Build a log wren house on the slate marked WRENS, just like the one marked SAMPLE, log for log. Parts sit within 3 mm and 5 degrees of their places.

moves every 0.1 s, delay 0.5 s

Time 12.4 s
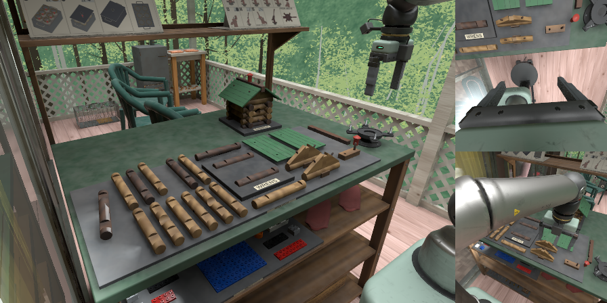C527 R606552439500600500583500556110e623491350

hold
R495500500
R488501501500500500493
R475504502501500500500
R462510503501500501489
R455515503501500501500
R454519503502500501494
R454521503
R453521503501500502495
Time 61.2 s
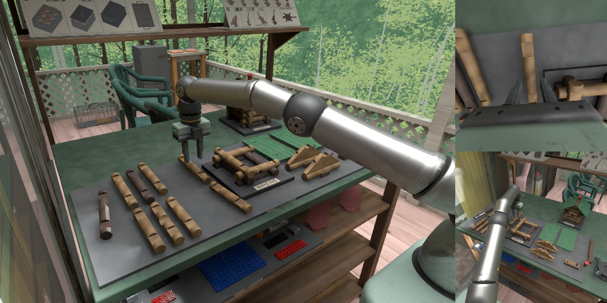C527 R473613455501600500583500555037e546556401

R500514500
R501507500
R500501500500499501500
hold
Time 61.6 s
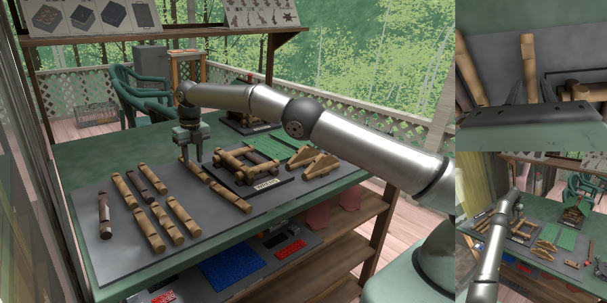C527 R473621455501600499583500555037e545559401

R500500501500500500481
hold
R500500500
hold
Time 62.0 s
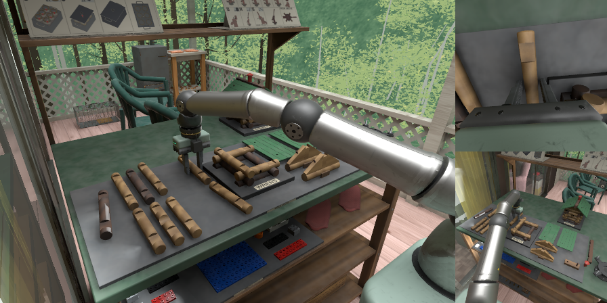C527 R473624455501600499583500555037e545559401

hold
hold
R500492500
R501481500
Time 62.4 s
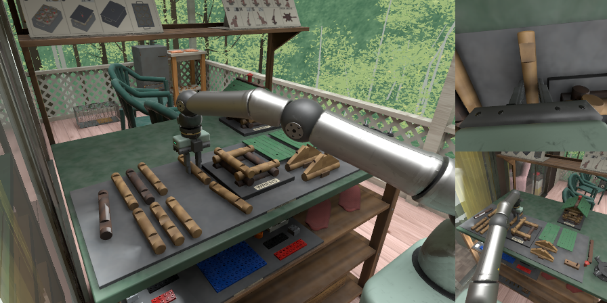C527 R473624455500600499583501556026e545559401

R505468501
R511460501
R521461502
R532469503501500499500
R542479505e521450484
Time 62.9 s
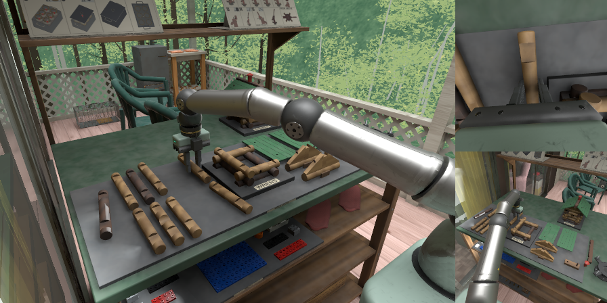C527 R473619455500600499583501556026e545558401

R549487505501500498500
R553493506
R553494506
R552495506501500499500
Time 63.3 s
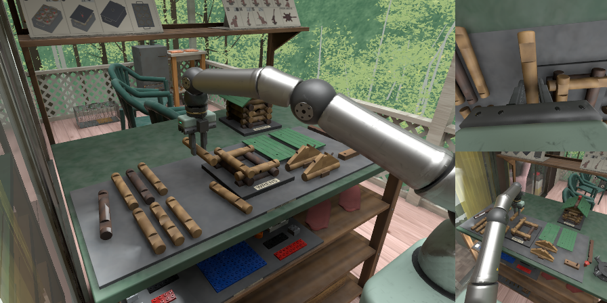C527 R482605456500600499583500556026e551542398

R549499505501500498500
R541508504
R532516504
R521518503501500499500
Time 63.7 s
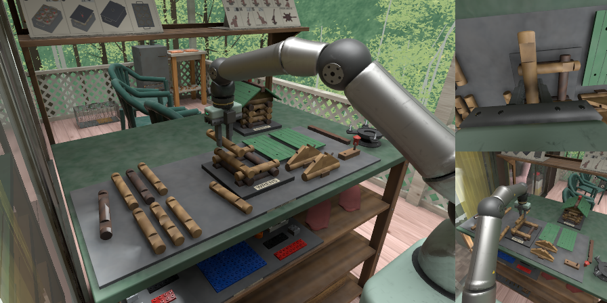C527 R507600459502600501583498556026e563523392

R512516502501500499500
R505510501
hold
hold
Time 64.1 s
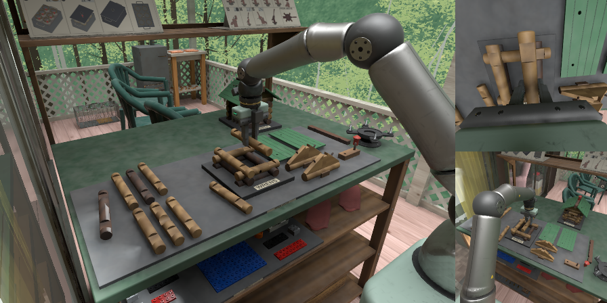C527 R523604460503600501583497556026e571515390

hold
hold
hold
hold
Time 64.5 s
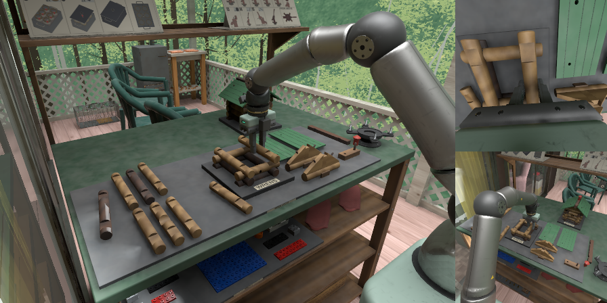C527 R526608461504600502583495556026e572515391

R500502499499500501500
R499504499499500503500
R500506499499500503500
R500508499
R499509500
R499508500499500500500
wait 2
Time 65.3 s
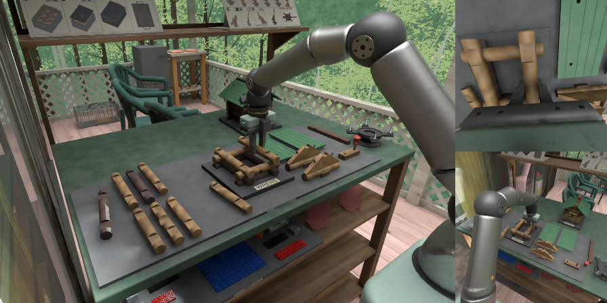C527 R526610461501600501583498556026e572515391

R500500500
hold
R500500500500500500511
hold
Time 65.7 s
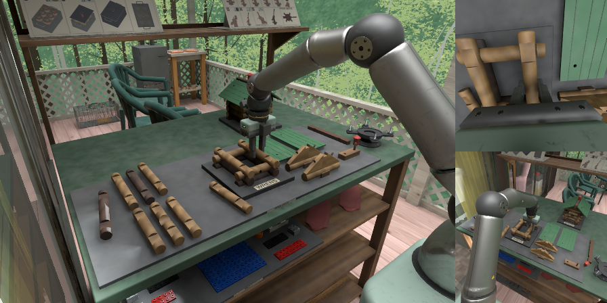C527 R526613461501600500583499556026e572516393

hold
hold
hold
hold
R500492500
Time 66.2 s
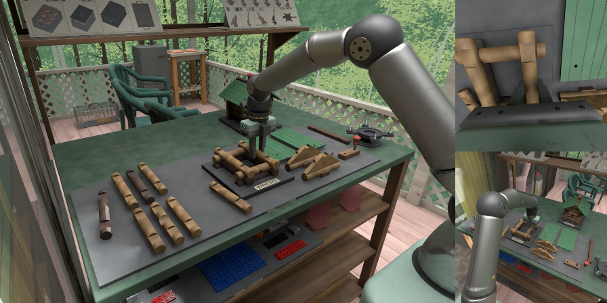C527 R526613461501600500583499556037e572516393

R500484499
R497479495
R492479490
R484486480
R477495471
R471500464
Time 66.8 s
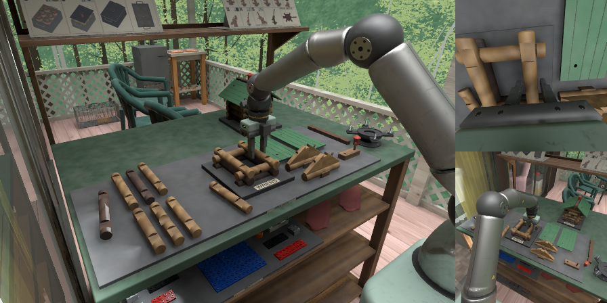C527 R526611461501600500583499556037e573515392

R468501460e489499479
R467502458501501501500
R467503459
R467504459
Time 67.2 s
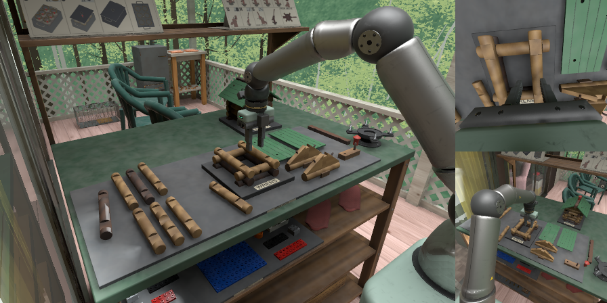C527 R521603454501600500583499556037e572512386

R466506458
R467507459
R468508460
R467510459
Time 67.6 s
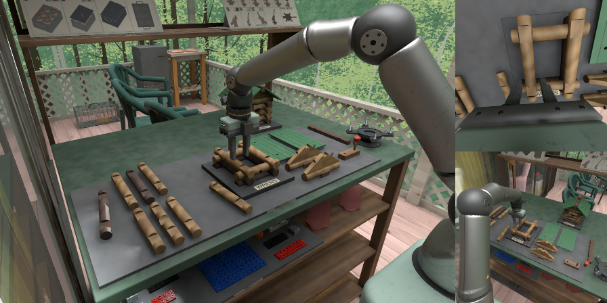C527 R505604434500600501583499555037e568512377

R467511459
R469512461500500501500
R471512463
R477509471
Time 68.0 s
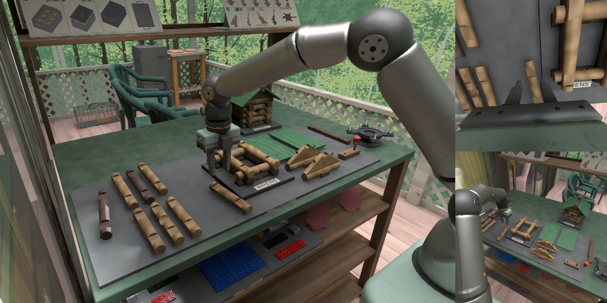C527 R492607418500600501584499555037e562515371

R485506482
R493502492
hold
hold
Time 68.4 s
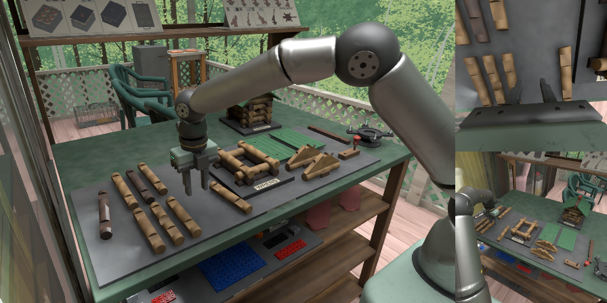C527 R478612400500600501584499555037e554521364

hold
hold
hold
hold
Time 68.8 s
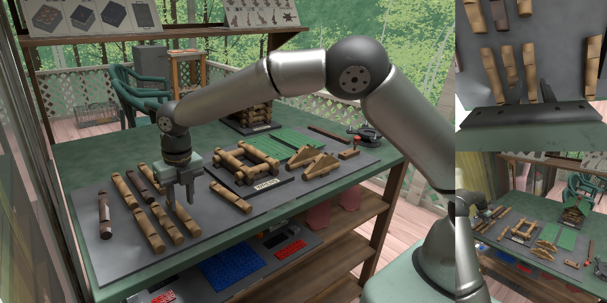C527 R472614393500600501584500555037e552523362

R501506500
R501513500499500500500e495505498
R500518501
R500519501499500499500
R501517501
R500513500
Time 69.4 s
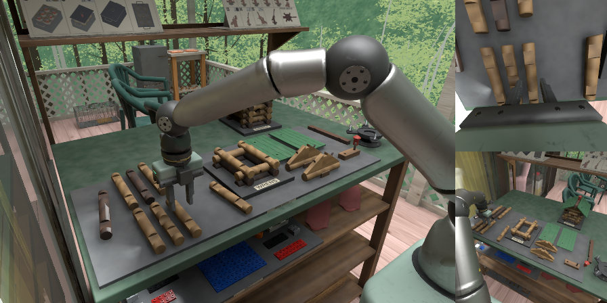C527 R472615393499600501583500555037e552523362

R500507499
hold
hold
R500500500500500500481
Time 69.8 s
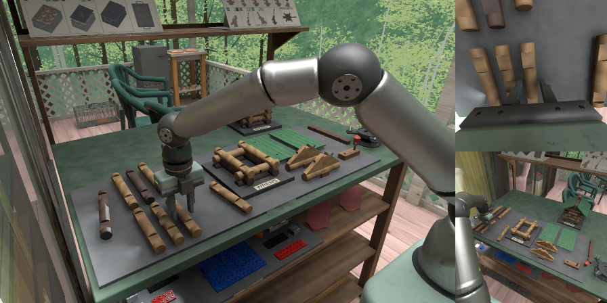C527 R473623394501600499584500555037e549526363

hold
hold
hold
hold
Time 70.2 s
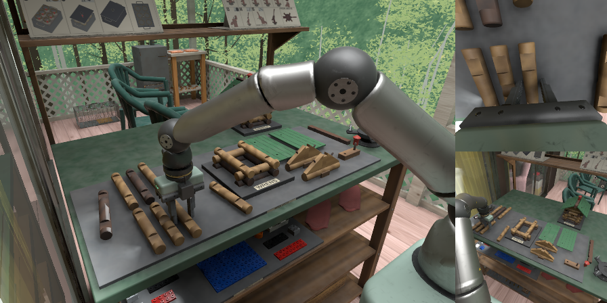C527 R473624393500600499584500555037e548527363

hold
R500492500
R501483501500499500500
R502476504500497501500
R504475508500495500500
R508478516500492500500
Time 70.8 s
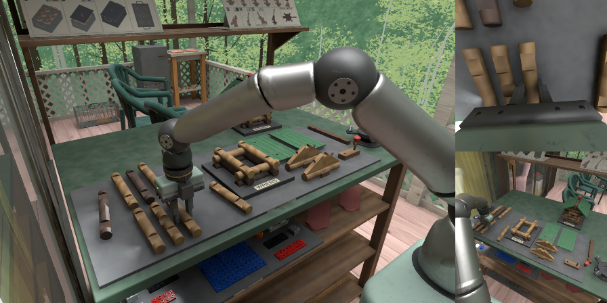C527 R473624393501600499584500555026e548527363

R511483525500487500500
R515486531500484500500
R515487533501483500500
R516486533501483499500
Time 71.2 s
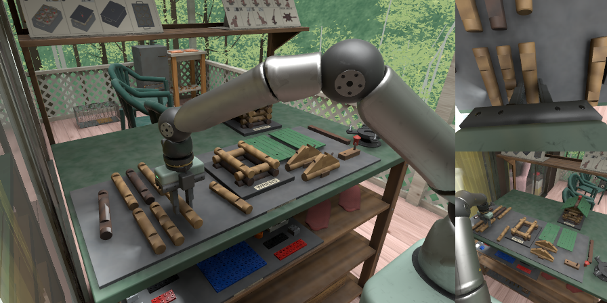C527 R473615395500600499581500558026e552523364

R516486534500483499500
R515486534500482500500
R515486534500482500500
R515486533501483500500
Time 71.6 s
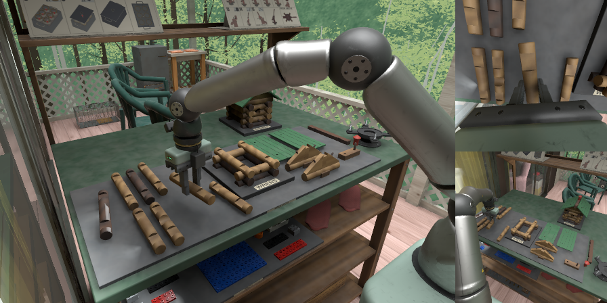C527 R480608410500600500563500578026e556520370

R516487533501483500500
R516486533500482500500
R515486534500482500500
R516486534501482500500
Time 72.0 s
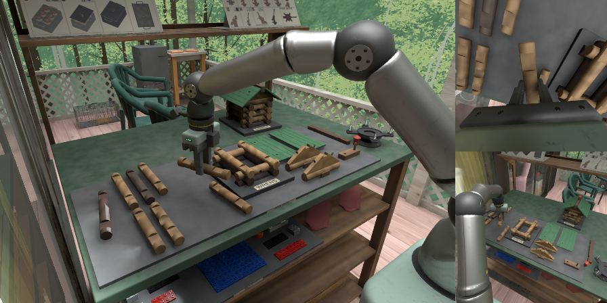C527 R486602423500600500543500590026e561518378

R516487533501483500500
R515489532500483500500
R514492532500482500500
R513498529501482500500
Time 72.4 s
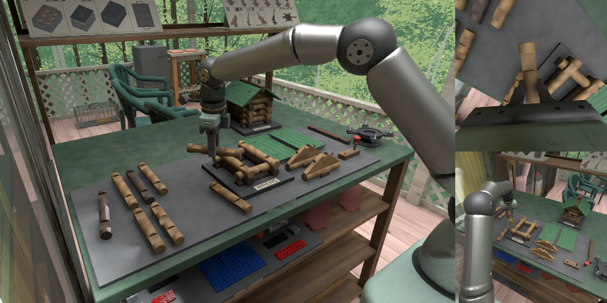C527 R493596438500600501516499599026e565517386

R512503526501483500500
R510510522500483500500
R509516520500482500500
R508522517501482500500
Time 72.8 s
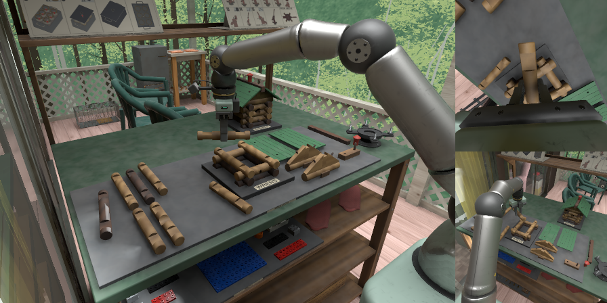C527 R500591452499600501489499599026e569519394

R506525513501484500500
R504522509500488500500
R502515505500493500500
R501507502501497500500
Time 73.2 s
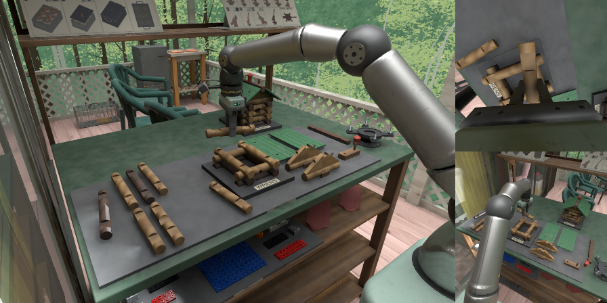C527 R505595463499600501462499593026e570522401

hold
hold
hold
hold
